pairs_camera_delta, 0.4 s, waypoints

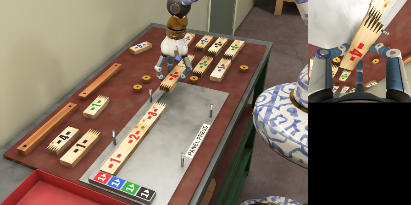R 59 -95 1209, -6 79 61, -89 -32 32, 54, tips 0 -37 147, 29 17 146, -29 17 146. Base. Camera 722, -3 -81 -58

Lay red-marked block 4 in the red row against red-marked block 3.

position x=+17 y=+45 z=+22 rotation rx=-0.6 ry=+0.5 rz=-0.9 grip=-15 thumb thumb_x=+0 thumb_y=+7 thumb_z=-1 index index_x=-3 index_y=-4 index_z=-1 middle middle_x=+4 middle_y=-5 middle_z=-2
